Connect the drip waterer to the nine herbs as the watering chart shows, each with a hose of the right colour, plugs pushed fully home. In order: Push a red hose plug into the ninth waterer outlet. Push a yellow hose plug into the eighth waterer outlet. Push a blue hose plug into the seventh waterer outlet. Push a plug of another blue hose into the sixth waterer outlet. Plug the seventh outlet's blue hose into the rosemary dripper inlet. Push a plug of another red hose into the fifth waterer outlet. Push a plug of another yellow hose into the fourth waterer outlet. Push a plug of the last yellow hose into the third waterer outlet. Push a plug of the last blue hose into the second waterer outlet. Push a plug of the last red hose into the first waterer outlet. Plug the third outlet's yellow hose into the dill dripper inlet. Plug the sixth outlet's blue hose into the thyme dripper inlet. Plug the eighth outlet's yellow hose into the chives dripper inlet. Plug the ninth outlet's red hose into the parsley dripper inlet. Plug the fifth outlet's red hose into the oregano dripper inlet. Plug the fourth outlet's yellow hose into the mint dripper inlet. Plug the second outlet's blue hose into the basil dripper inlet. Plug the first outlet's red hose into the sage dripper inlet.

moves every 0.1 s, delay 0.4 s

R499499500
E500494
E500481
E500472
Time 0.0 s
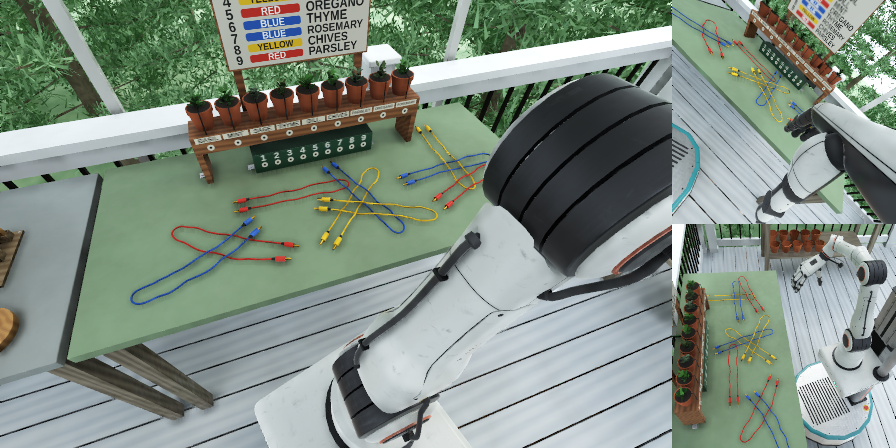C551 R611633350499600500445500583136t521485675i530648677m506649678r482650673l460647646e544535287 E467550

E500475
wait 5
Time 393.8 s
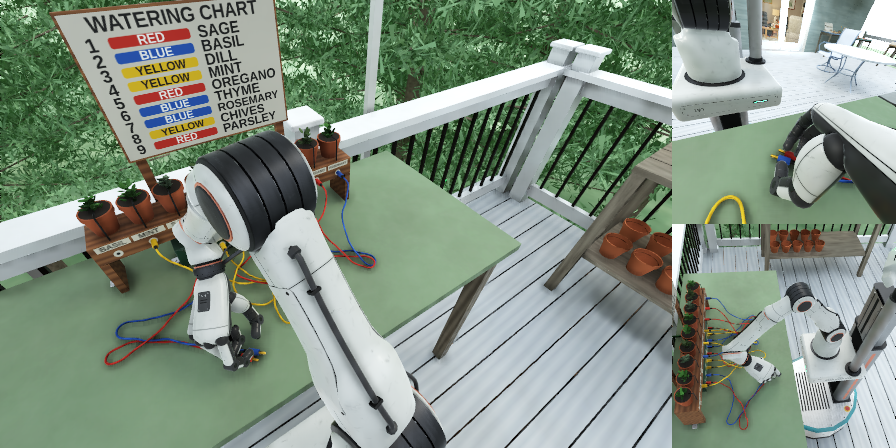C544 R459677330543590493486499401010t525544655i525589657m509562605r486557594l469555584e483551313 E467544

R501506500
R499503500
R495501500
R491500501
R489499502
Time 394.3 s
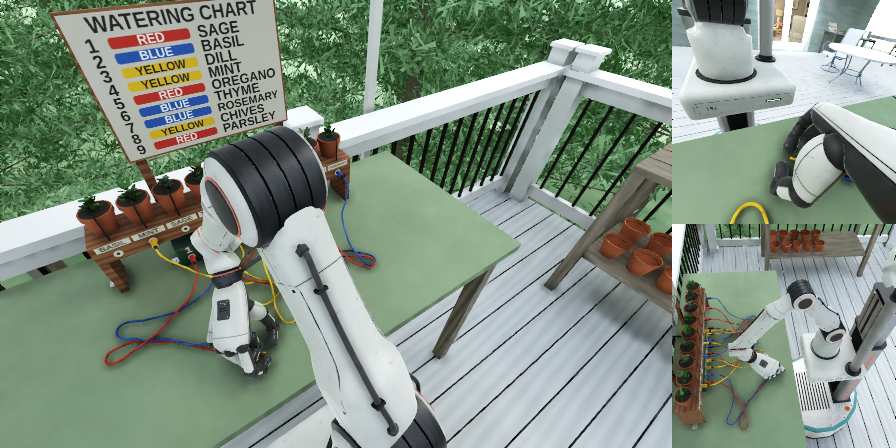C544 R467681328544590494487499401010t525544655i525589657m509562605r486557594l469555584e486550314 E467544

R488499501
R489499501
R489500501
R488501499
R489501497
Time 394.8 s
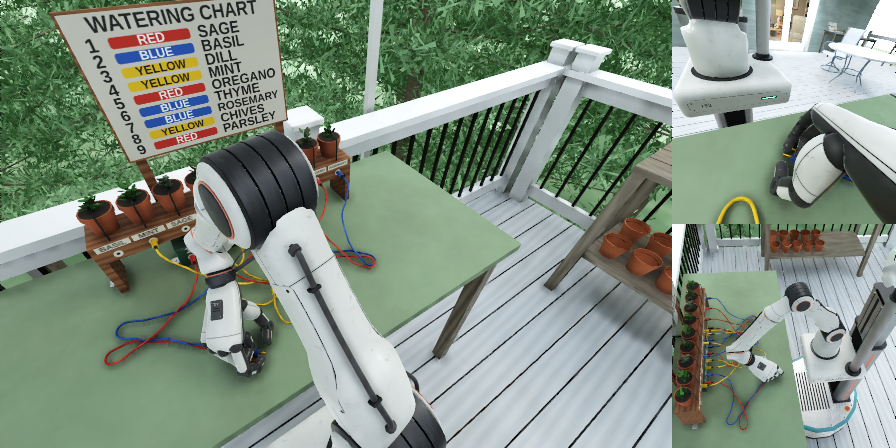C544 R463682329544590494488499401010t525544655i525589657m509562605r486557594l469555584e484551315 E467544

R494501497
R499500499
Rt499500500
hold
hold
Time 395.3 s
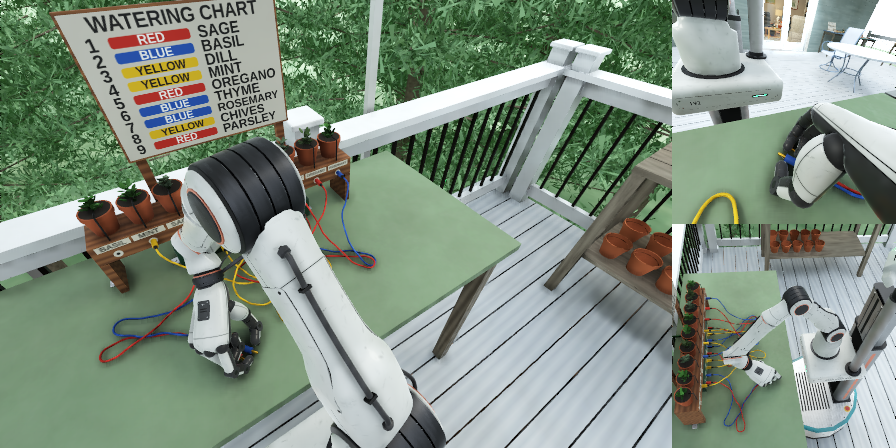C544 R456682329544590494488500401010t525544655i525589657m509562605r486557594l469555584e480554315 E467544

hold
Rt499502500i500497500
Rt500504500i501495500
Rt500504500
Rt500503500i501495500
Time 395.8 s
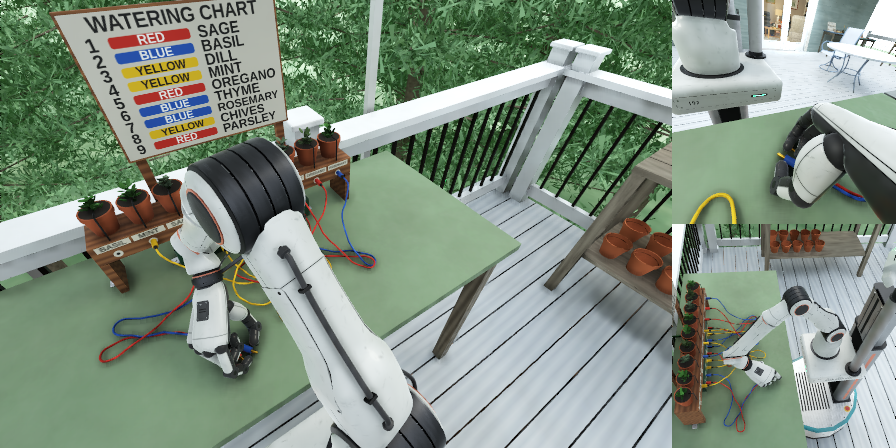C544 R456682328544590494488499401009t525545655i525589656m509562605r486557594l469555584e480554315 E467544

Rt500503500i500495500
Ri500495500
Rt499503500i500495500
Rt500499500i500499500
Rt500501499i500498499m500500498r500500498l501500499
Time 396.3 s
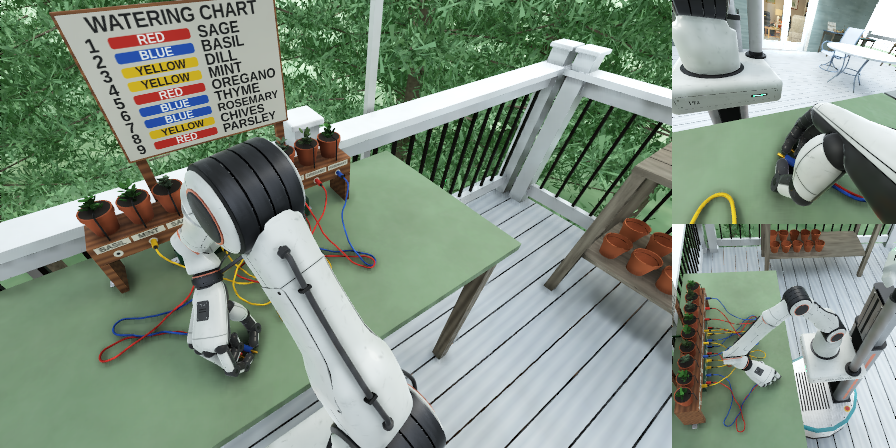C544 R456682328544590494488500401002t525549655i526583657m509562605r486557594l469555584e480554315 E467544

Rt500503498i500497497m500499495r500500496l501501496
Rt500504498i501496498r500500496
Rt500504499m500500495r500500496l501501496
Rm500500495r500500496l501501497
Rt500502500i500499500m500500496r500500496l500501497
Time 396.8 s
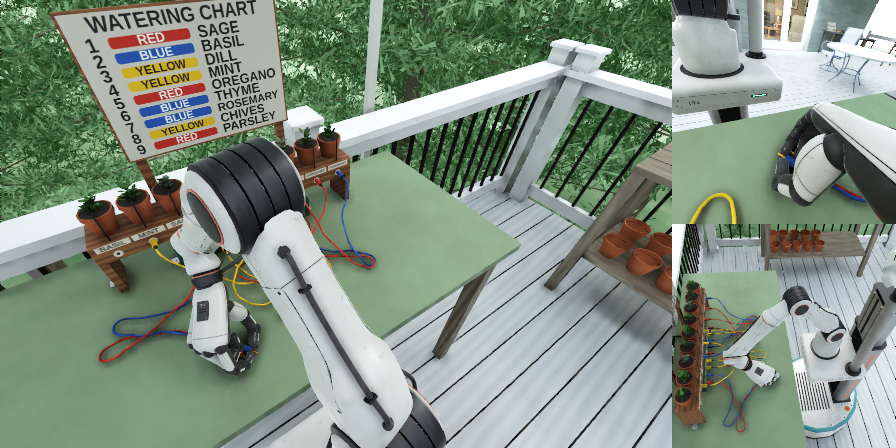C544 R456682328544590494488500401000t525550654i526580657m509562605r486557593l470555584e480554315 E467544

Rt500501500m500501497r500501497l500501498
Ri500499500m500501499l500500499
Rm500500501r500500501l500500501
Rt500499500i500500499
Ri500501500
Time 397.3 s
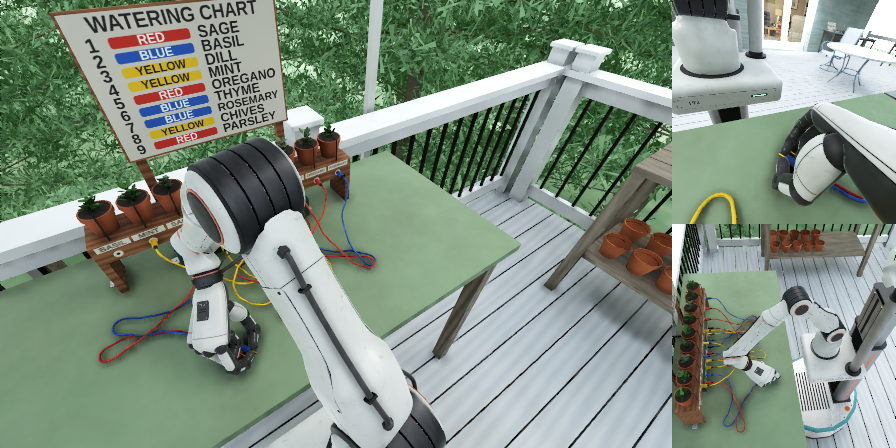C544 R456682328544590494488499401000t525551654i526579656m509561596r486557586l470557578e480554315 E467544

Rt500498500i500502500
Rt500497500i500503500
Rt500494500i499508500m500500502r500500502l501499501
Rt500492501i499508500m500500503r500500503l500500502
Rt500493501m500500506l500500502
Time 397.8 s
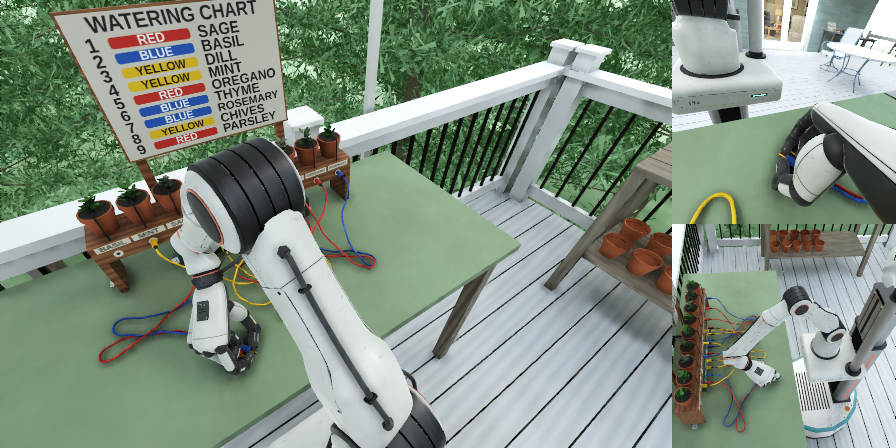C544 R456682328544590494488499401000t525550654i526579656m509562596r486558586l469558578e480554315 E467544

Rt499494500i499502500m499500506r499500503l500500502
Rt499496500m499500505r499500503l500500502
Rr500500503l500500502
Rt500500501r500500503l500500502
R501495500t500503501l501498503
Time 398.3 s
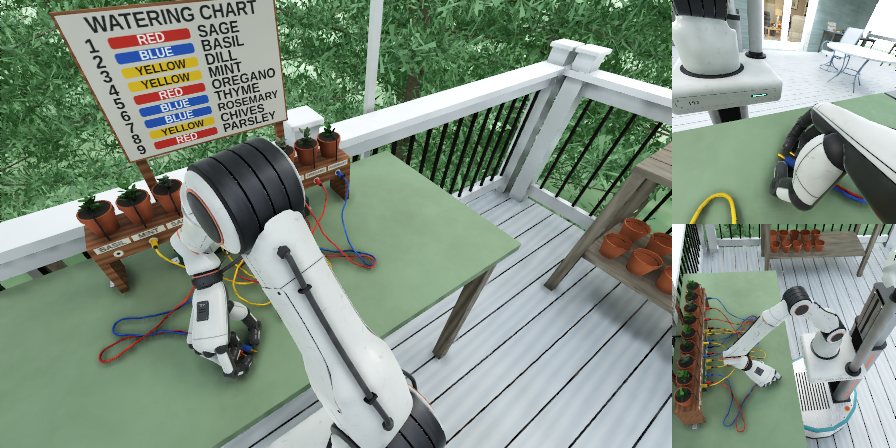C544 R456682328544590494488500401012t525542654i525589656m509561601r486558589l469557580e480554315 E467544

R499492500t500505500i500498500m500501500r500500499l501498501
R490494501t500505499i500497499m500500496r500500496l501500497
R482498502m500500495r500500496
R486504501t500499500i500499500m500500502r500500502l500500502
R496507500t500499501i500502501m500500503r500500503l500500503
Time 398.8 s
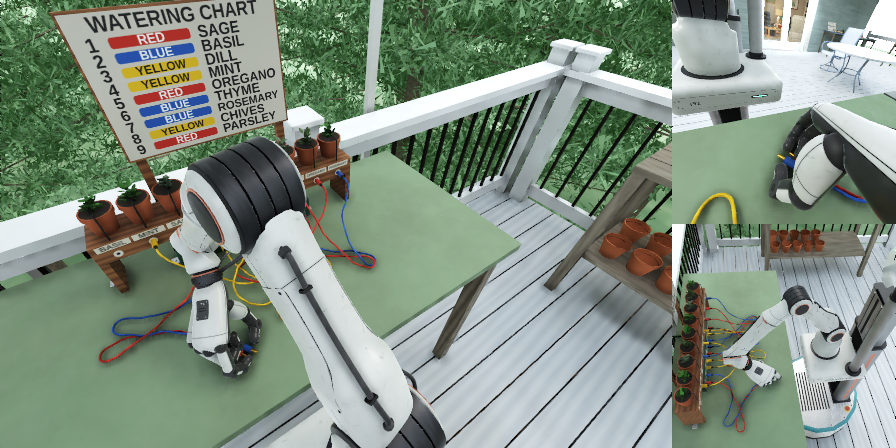C544 R456681329544590494488500401013t524541655i525589656m509561605r486557594l469556584e480553315 E467544

R501505500m500500503r500500503
Rm500501502l501500501
Rt500501500
hold
Rt500502500
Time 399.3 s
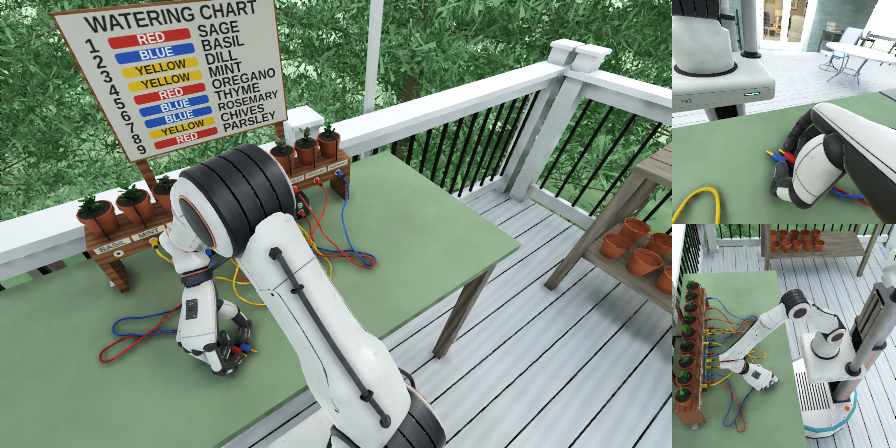C544 R450682329544590494488499401010t524543655i525589656m509561604r486557593l469556584e477556316 E467544

Rt500504499i500497499m500500498r500500498l500500498
Ri500496499m500500495r500500496l500500496
Rr500500496l501500496
Rt500503499m500500495r500500496l501501496
Rm500500496r500500496l501501497
Rm500500496r500500496l500501497
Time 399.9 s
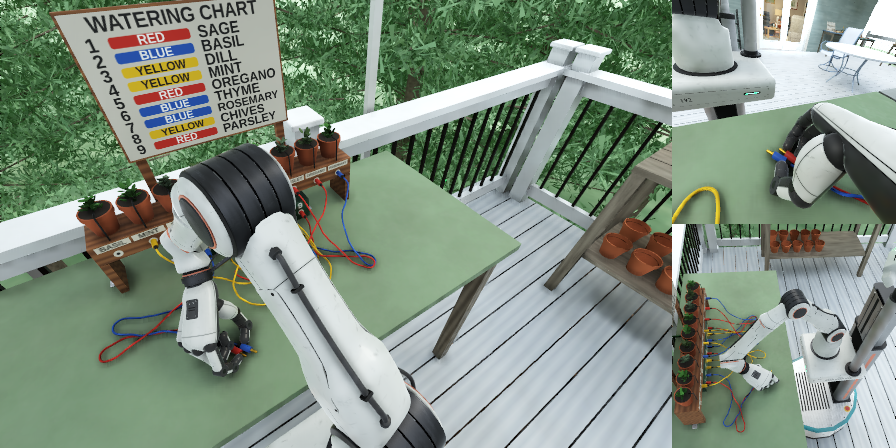C544 R450682329544590494488499401009t525545655i525589657m509562605r486557593l470556584e477556316 E467544

Rm500500496r500501496l500501497
Ri501497499m500500496r500501496l500501497
Rm500501497l500501497
Rm500501498r499502498
hold
